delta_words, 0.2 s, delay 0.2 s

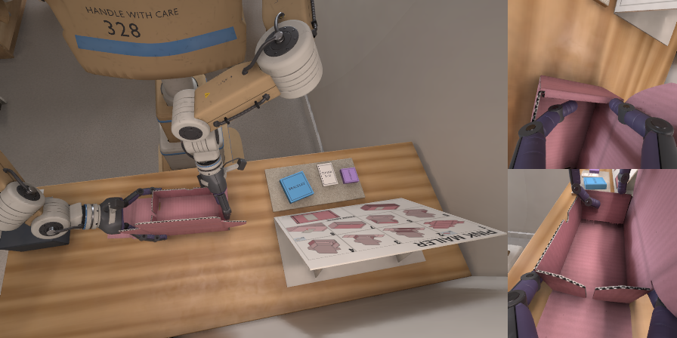R -212 715 156, 80 57 19, 23 0 -97, 117, tips 0 -67 146, 0 67 147. L -37 685 170, 17 89 -42, 41 -45 -80, 41, tips 0 30 146, 0 -27 147. Base. Camera 754, 7 92 38, 100 -7 0

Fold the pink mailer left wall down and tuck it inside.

R right 0 tipaway 0 close 12t500501501i500497501 L left 2 down 11 away 1 tipaway 1 cw 7 tipright 4 close 14t500497500i500500500 B500500500
